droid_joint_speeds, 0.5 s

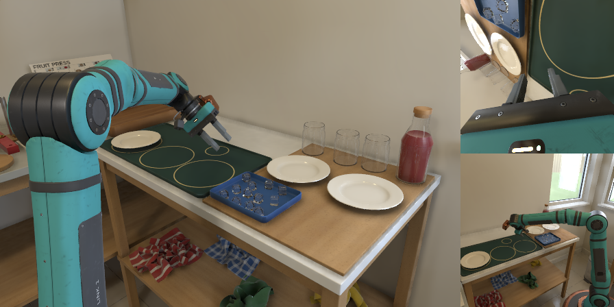R joints -29 10 94 -42 81 17, 733 210 96, 30 -59 -75, -25 71 -66, 44. Camera -60 -451 500, 72 57 -40, 61 -79 -4

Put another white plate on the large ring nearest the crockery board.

[0.06, 0.06, 0.17, -0.66, 0.13, 0.16, 0.60]
